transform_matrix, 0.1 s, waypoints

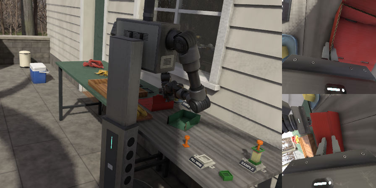R 411 59 98, 49 53 -69, -19 -71 -68, 18. L 532 143 22, -7 -25 -97, -97 26 0, 2. Base. Camera -1097 -1023 724, 71 63 -31, 68 -72 9
right matrix: 0.850 -0.189 0.492 0.411 -0.464 -0.711 0.529 0.059 0.250 -0.678 -0.692 0.098; gripper: 0.018
left matrix: -0.252 -0.965 -0.069 0.532 -0.933 0.261 -0.246 0.143 0.255 0.002 -0.967 0.022; gripper: 0.002
base: 0.000 0.000 0.000

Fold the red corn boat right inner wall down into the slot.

right matrix: 0.852 -0.193 0.486 0.415 -0.453 -0.738 0.501 0.070 0.262 -0.647 -0.716 0.088; gripper: 0.052
left matrix: -0.248 -0.966 -0.072 0.533 -0.933 0.258 -0.250 0.144 0.260 0.005 -0.966 0.016; gripper: 0.000
